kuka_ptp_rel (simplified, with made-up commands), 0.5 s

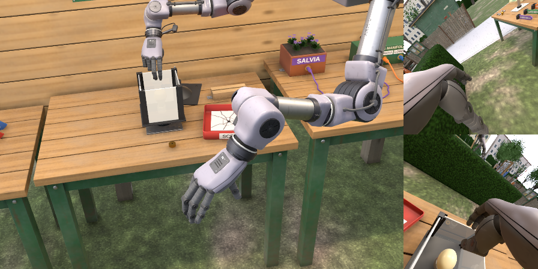R joints 16 34 75 73 -83 -77, 477 -412 246, 3 7 -100, 38 92 7, 32, tips 16 23 124, 23 70 125, 5 70 125, -12 41 62, -27 39 56. L joints 23 23 87 24 -73 -1, 592 424 345, 0 0 -100, -100 0 0, 96, tips 15 12 123, 26 -105 124, 5 -106 125, -16 -106 122, -40 -102 103. Torso joints 683. Base. Camera 846 1102 1026, -27 -78 -57, -93 36 -4

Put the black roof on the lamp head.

R: PTP_REL {A1 -16.73, A2 13.55, A3 10.30, A4 4.34, A5 25.90, A6 26.74}
R: GRIP(50.1)
R: SET_thumb({thumb_x 0.0, thumb_y -3.9, thumb_z 0.6})
R: SET_index({index_x 0.7, index_y 4.3, index_z 0.1})
R: SET_middle({middle_x 0.0, middle_y 3.8, middle_z 0.1})
R: SET_ring({ring_x 0.2, ring_y 0.3, ring_z 1.2})
R: SET_little({little_x 0.1, little_y -0.1, little_z 1.5})
